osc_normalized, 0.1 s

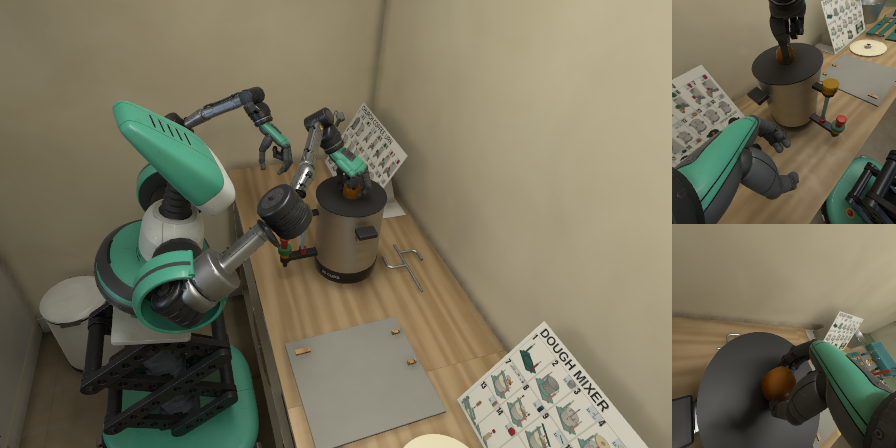R 570 58 292, 1 -1 -100, 74 -67 1, 42, tips 14 17 124, 24 74 125, 6 74 125, -10 43 56, -22 42 51. L 376 251 269, -30 -31 -90, -90 41 15, 37, tips 15 -20 124, 24 -73 125, 6 -73 125, -10 -40 66, -22 -39 60. Base. Camera 166 -917 1034, 27 72 -64, 95 -30 6

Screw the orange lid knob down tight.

[0.000, 0.002, -0.001, 0.005, 0.004, 0.024, 0.42, -0.009, -0.055, 0.013, 0.001, 0.028, 0.005, -0.001, 0.022, 0.007, 0.000, 0.000, 0.000, 0.000, 0.000, 0.000, 0.000, 0.000, 0.000, 0.000, 0.000, 0.000, 0.22, 0.000, 0.000, 0.000, 0.000, 0.000, 0.000, 0.000, 0.000, 0.000, 0.000, 0.000, 0.000, 0.000, 0.000, 0.000, 0.000, 0.000, 0.000]
